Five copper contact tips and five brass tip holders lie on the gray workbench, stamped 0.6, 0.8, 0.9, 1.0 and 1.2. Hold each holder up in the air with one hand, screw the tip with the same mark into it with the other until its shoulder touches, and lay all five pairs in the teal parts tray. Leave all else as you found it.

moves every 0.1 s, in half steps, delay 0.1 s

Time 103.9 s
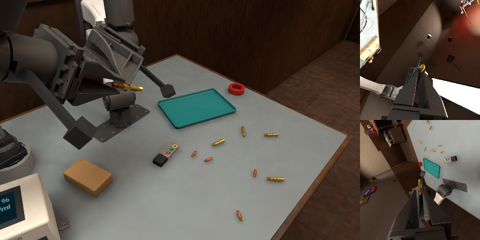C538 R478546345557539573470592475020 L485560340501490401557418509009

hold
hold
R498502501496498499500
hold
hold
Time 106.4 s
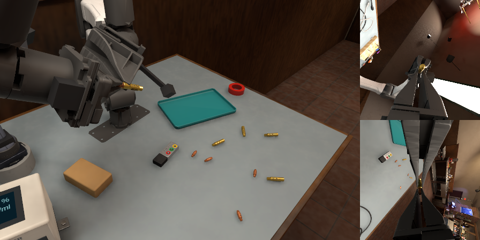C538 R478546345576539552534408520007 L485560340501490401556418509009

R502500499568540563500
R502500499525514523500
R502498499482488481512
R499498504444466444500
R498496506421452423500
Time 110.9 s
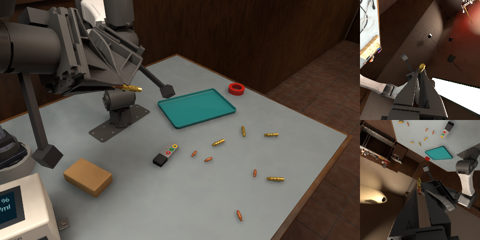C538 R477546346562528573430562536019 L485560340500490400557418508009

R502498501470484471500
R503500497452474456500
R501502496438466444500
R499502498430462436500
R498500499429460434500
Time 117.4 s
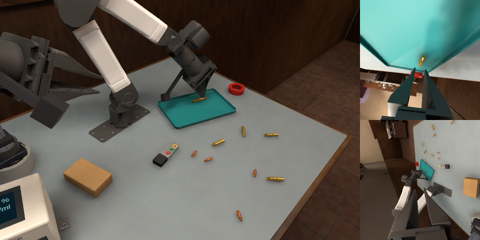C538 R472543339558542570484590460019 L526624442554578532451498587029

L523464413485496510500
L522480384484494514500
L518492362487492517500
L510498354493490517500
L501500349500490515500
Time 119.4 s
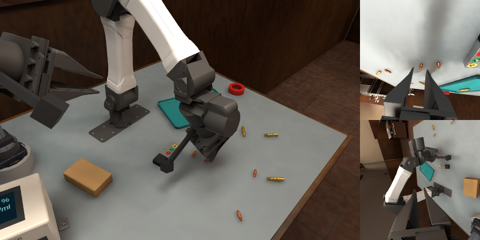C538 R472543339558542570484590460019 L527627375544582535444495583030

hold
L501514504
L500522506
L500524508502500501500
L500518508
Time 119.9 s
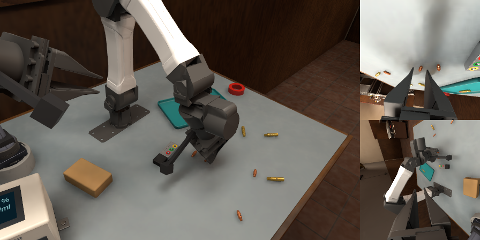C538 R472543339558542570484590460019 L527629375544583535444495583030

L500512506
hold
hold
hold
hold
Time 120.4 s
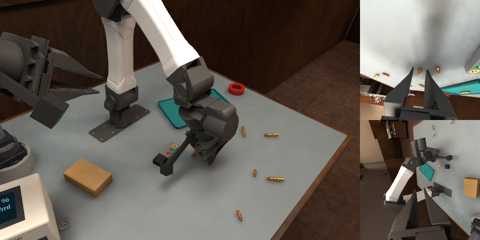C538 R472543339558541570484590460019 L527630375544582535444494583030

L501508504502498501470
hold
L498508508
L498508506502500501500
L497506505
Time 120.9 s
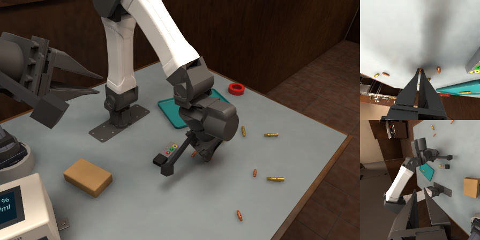C538 R472543339558541570484590460019 L527630375544582535444495583007

hold
L496500507
L494490507
L491470504501502502500
L490444499498504501500
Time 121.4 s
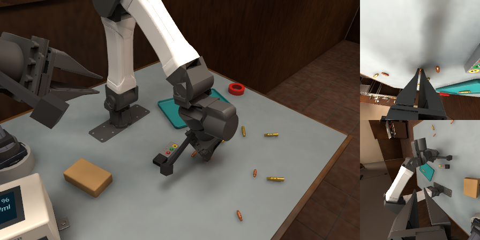C538 R472543339558541570484590460019 L526629376544582536444494583007

L489428489493514502500
L479430476486532507500
L470440465483552510500
L466448456481566509500
L464452449480576505500
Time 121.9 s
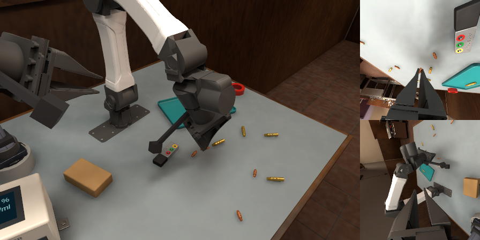C538 R472543339558541570484590460019 L522617372546586520463498593007

L463456451479580501500
L463456453483582495500
L466454456484582490500
L468452456484580483500
L469450461483580479500
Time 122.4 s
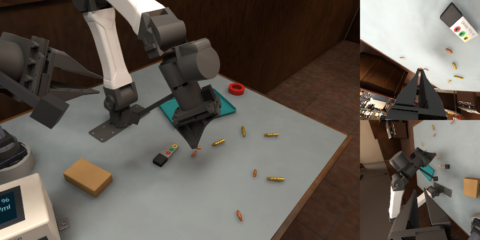C538 R472543339558541570484590460019 L515607361548585479521511597007

L470448463484578473500
L470448465485576469500
L469446467484574465500
L469444469484572460500
L468442471485570457500
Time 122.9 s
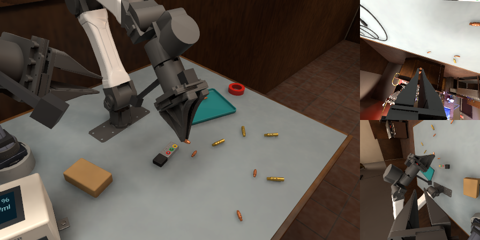C538 R472543339558541570484590460019 L509596354542571444573511568007

L468442473484568452500
L465440474482566450500
L465438476483564448500
L462434478482560443500
L460434479480558441500
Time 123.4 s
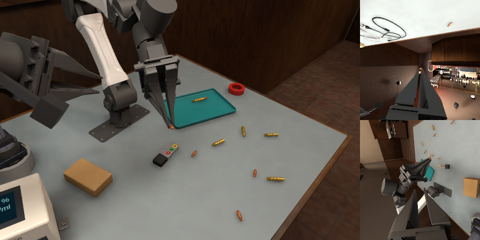C538 R472543339558541570484590460019 L502583348529549418596485525007

L457434482478556441500
L457432484479554439500
R500500500500500500507 L454432488479548439500
R505504503 L453434490480542443500
R511508507499500498500 L453442490482534452500
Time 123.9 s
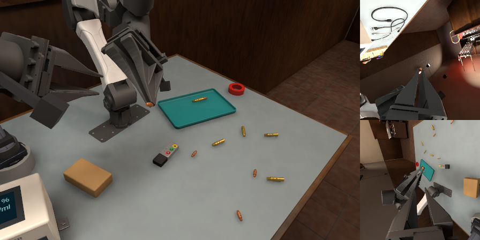C538 R472543340557542570484590460026 L493569345510526404583445494007

R517512513 L457454489485524463500
R519516515 L460466485490516477500
R516518517 L467476483
R511516511 L479482486
L487482493497500495500
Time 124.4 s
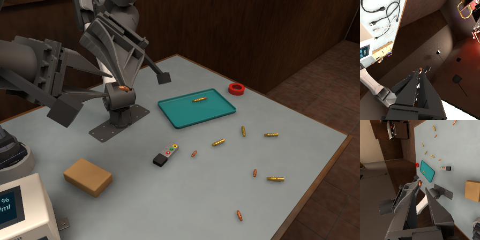C538 R475545342558541570485590459026 L484562342500518402569429487007

hold
R503504503500500500500
hold
hold
hold
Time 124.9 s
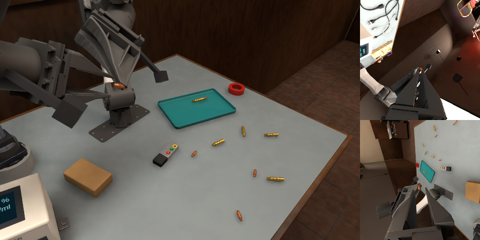C538 R475545342558541570486590459026 L483560341500518402568428487007

R500506508500498500500
R500506515502498501500
R504508518
R510508517
R511508513
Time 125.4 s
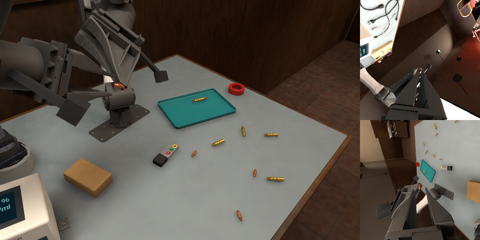C538 R475546344558540571486591460026 L483560341500518402568428487007

R510506509
R507502506
hold
hold
hold
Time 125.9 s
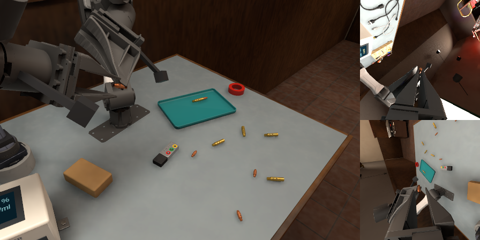C538 R477547346557541571485590460026 L483560341500518402568428487007

hold
R503496503501500498474
hold
hold
R501498502
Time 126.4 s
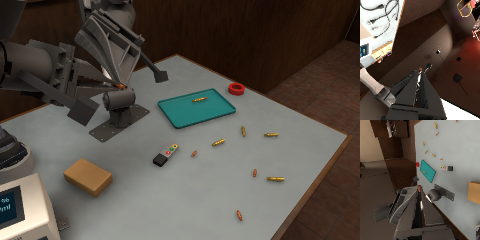C538 R477547346557540571486591460006 L483561341500518402568428487007

hold
hold
hold
hold
L502492499498500499520
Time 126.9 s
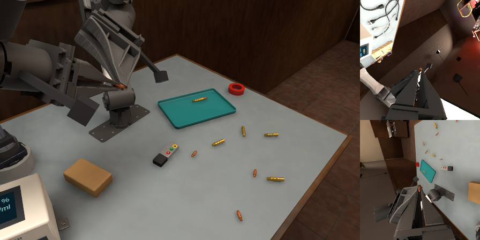C538 R477547346557540571486591460005 L483561341500518402568428487007

hold
L501494498
L501494498
L506498502
L512504509
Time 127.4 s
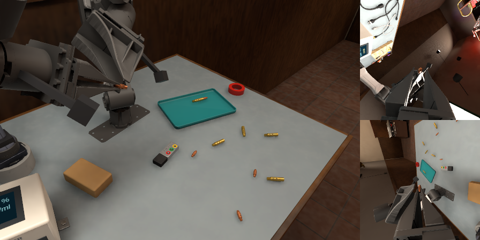C538 R477547346557540571486591460005 L483560341500518402568428487027

R501498498 L523512516499498502504
R496494493 L535522524502494507500
R485488486 L554526524505486514500
R474480472499502502500 L574530517508472523500
R470474465 L593534514512458534500
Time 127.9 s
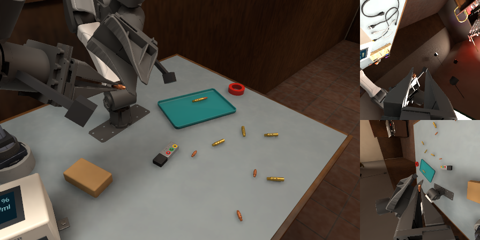C538 R476547344557541571485590460005 L491563345506519402572431491031

R473476468 L611540511514448543500
R481482478 L624542516512440547500
L633548523512434547500
L634554531511432546500
L632560539509430546500
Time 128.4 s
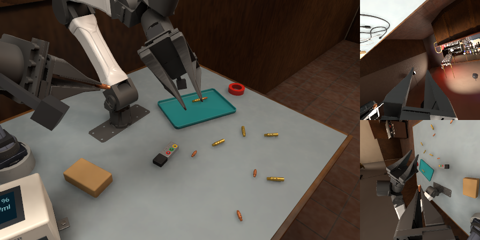C538 R472544339558542570484590460005 L516572348536535414588457520031

L630560549505428543500
L628556557502428538500
L625556566501426535500
L621562575499424535500
L612568583500424533500
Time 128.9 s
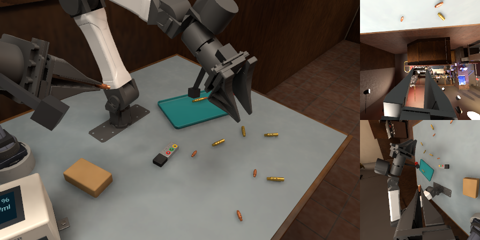C538 R472544339558542570484590460005 L543586360561554443575483564031

L604572592498422531500
L598576600499422529500
L594580607500422525500
L588582612500422523500
L577582616499424520500
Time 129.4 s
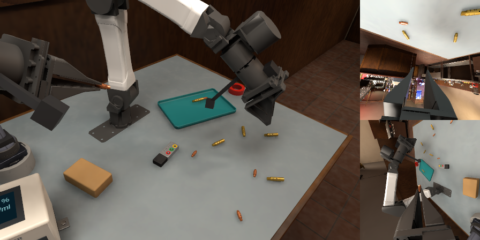C538 R472544339558542570484590460005 L563602381569570481530496595031

L564582610500430516500
L554580595501442513500
L544578569502458509500
L538574545501474504500
L529562524499486502500
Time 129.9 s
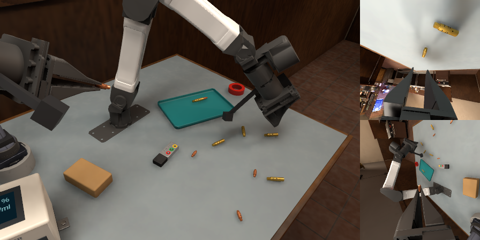C538 R472544339558542570484590460005 L575620400563577511487496599031

L522546510
L515532504
L510526503
L506520502
hold
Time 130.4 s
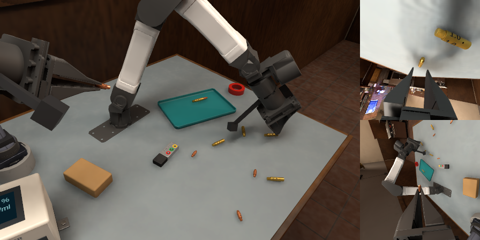C538 R472544339558542570484590460005 L579628402562577513484497599031

hold
hold
L497510503
hold
hold
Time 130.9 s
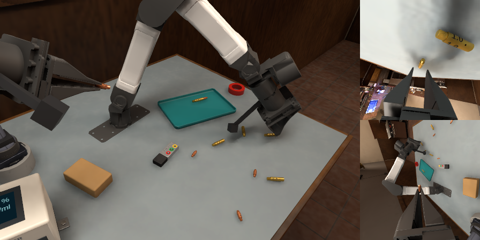C538 R472544339558542570484590460005 L579629402562577513484497599031

hold
L499516504
L499526504
L499528502
L499522502
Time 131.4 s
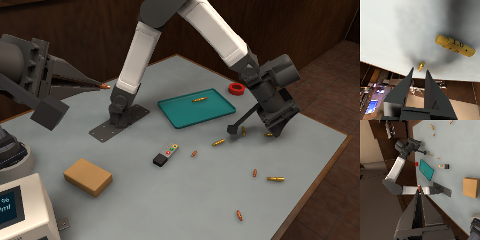C538 R472544339558542570484590460005 L579631402562577513484497599031

hold
hold
R496492499
hold
hold
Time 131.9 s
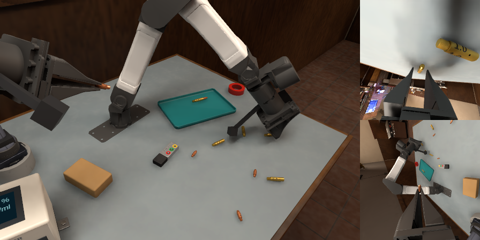C538 R472544339557542570484590460005 L580631402563577513484497599031

L495512503501498502470
R497492497501500498500
hold
L497512503
hold
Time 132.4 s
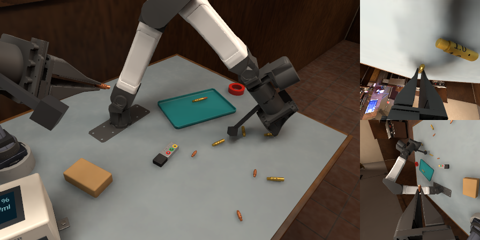C538 R472544339558542570484590460005 L580631402563577513483497599009

hold
L496506501
L496494501
L494474500499500502500
L488446497500504500500
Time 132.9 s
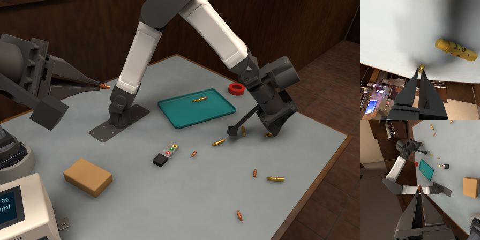C538 R472544339558542570484590460005 L579631402562577513484497599009

L486420482498512493500
L485406461497524487500
L479402432497540481500
L463404403496556474500
L445408388497566470500
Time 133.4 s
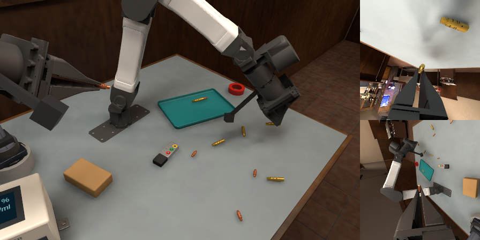C538 R472544339558542570484590460005 L576615394568573501500498600009

L431408385498572468500
L422408386499574465500
L413406390498574460500
L402408393499574456500
L396410402500572454500
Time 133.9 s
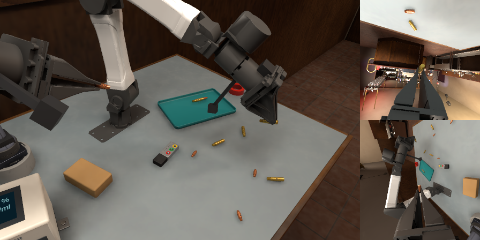C538 R472544339558542570484590460005 L560595369575553460551493586009

L391416413498572452500
L382422423497570448500
L375428434496568445500
L368434442496566443500
L364440452494564443500
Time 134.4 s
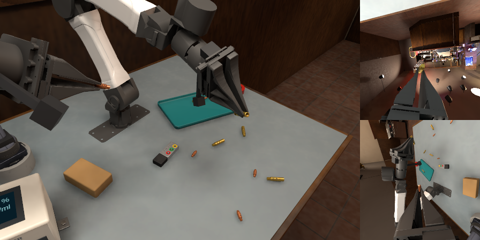C538 R472544339558542570484590460005 L536578352559527424580468551009

L361444461491562442500
L361452471489560439500
L361456480487560439500
R500494500 L369464488486554443500
R503496503 L379468495485546448500
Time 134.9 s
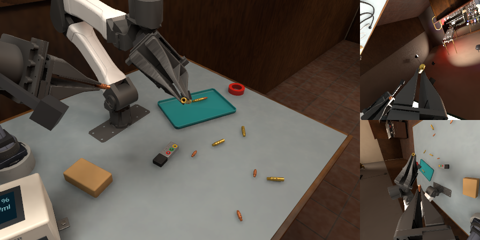C538 R472544339558542570484590460005 L506567344524501403574435517009

R507498504498498499500 L398474496486534457500
R513500507 L417476493490524468500
R514502510 L437478488493516480500
R512506509498498499500 L457480482497508489500
R508504508 L475490483
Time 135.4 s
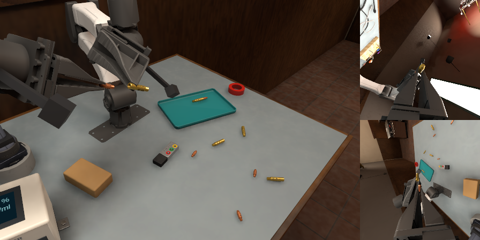C538 R473544341557542571484590459005 L487561343500490401557419509009

L488490491
R503494505
hold
hold
hold
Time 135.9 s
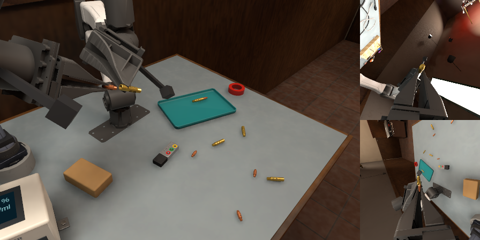C538 R474545341556543571484590458005 L485561341500490400557418508009

R504496507
R507496512501500498500
R507496514
R505496512
R506496508
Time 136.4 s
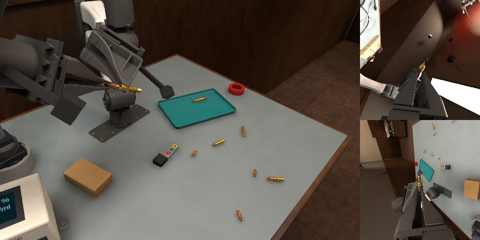C538 R474545343556543571484590458005 L485561341500490400557418508009

hold
hold
R503496505
hold
hold
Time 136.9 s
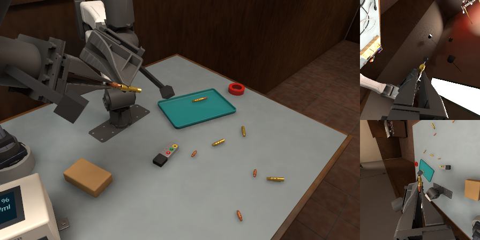C538 R475545343556543571484590458005 L485561341500490400557418508009

hold
R501498502
R499500504
R503506505
R507512506
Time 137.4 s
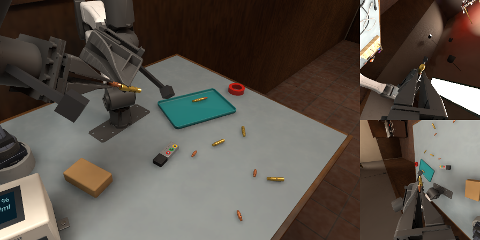C538 R475545344557542571485590459005 L485561341500490400557418508009

R507510506499500502500
R507508506
hold
hold
hold
